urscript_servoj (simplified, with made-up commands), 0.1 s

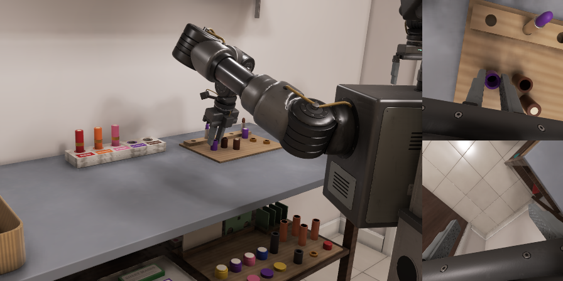R joints 141 16 -141 68 -84 55 122, 572 -311 263, 0 0 -100, 0 100 0, 110. L joints 117 36 -122 94 -71 3 -5, 612 350 41, 26 14 -95, 48 -87 0, 23. Torso joints 548. Base. Camera -761 623 460, 94 -18 -29, -17 -98 5
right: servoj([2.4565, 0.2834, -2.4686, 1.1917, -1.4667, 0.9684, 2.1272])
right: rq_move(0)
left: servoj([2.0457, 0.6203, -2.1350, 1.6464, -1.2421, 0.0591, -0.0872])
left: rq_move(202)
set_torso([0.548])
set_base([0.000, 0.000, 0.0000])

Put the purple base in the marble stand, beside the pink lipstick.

left: servoj([2.0529, 0.6206, -2.1337, 1.6446, -1.2474, 0.0656, -0.0905])
left: rq_move(255)
set_base([0.000, 0.000, -0.0006])
